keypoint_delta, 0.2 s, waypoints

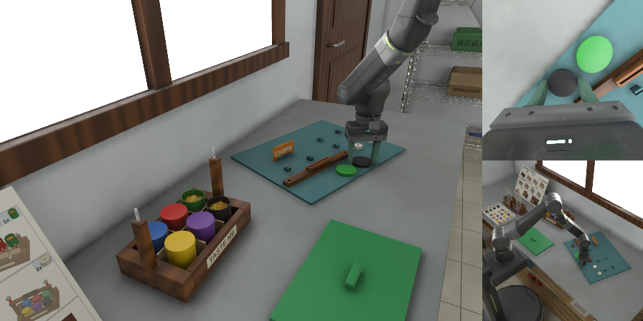R 346 503 894, 0 100 0, -100 0 5, 58. Base. Camera 526, -3 48 88, 100 5 0

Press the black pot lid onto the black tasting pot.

R487476482490501501510501499 B500500500
